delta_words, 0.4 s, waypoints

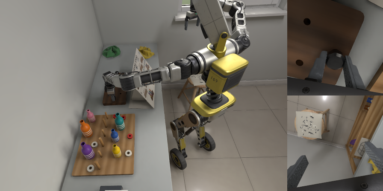R 357 641 1358, 0 100 0, -87 0 -49, 110. L -278 946 885, 0 100 0, 11 0 -99, 32. Base. Camera 1003, -4 73 69, 100 5 0

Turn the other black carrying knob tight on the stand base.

R right 0 L up 1 cw 44 open 14 B500500500
